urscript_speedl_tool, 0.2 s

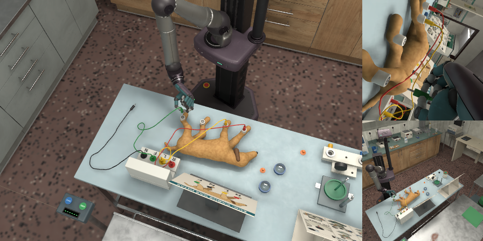R -103 1418 806, -35 33 -88, 93 -1 -37, 0, tips 18 36 106, 19 57 108, 7 45 63, -10 42 56, -22 42 51. Camera 1547, -6 88 47, 100 7 0

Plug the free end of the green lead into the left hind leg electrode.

speedl(in_tool([0.007, 0.000, 0.000, 0.00, 0.00, 0.00]), a=5)
rq_move(255)
set_thumb([0.000, 0.000, 0.000])
set_index([0.000, 0.000, 0.000])
set_middle([0.000, 0.000, 0.000])
set_ring([0.000, 0.000, 0.000])
set_little([0.000, 0.000, 0.000])
